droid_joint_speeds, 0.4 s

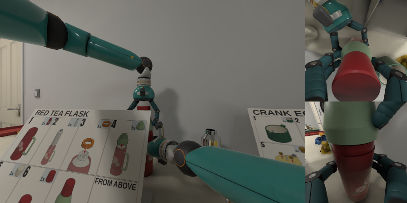R joints 74 -5 -71 53 75 -3 75, 480 366 117, 30 93 -20, 95 -31 1, 70, tips 0 -47 145, 12 40 146, -12 40 146. L joints 113 80 -108 92 -68 78 157, 478 370 206, -1 0 -100, -64 77 0, 68, tips 0 43 145, 12 -42 146, -12 -42 146. Torso joints 482. Base. Head 41 0. Camera 176 59 291, 75 66 0, 66 -75 0

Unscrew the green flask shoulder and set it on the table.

[0.00, 0.00, 0.00, 0.00, 0.00, 0.00, 0.00, 0.56, 0.000, 0.000, 0.000, 0.000, 0.000, 0.000, 0.000, 0.000, 0.000, 0.13, 0.00, 0.07, -0.09, 0.06, 0.22, -0.03, 0.58, 0.000, 0.000, 0.000, 0.000, 0.000, 0.000, 0.000, 0.000, 0.000, 0.000, 0.000, 0.000, 0.000, 0.00, 0.00]
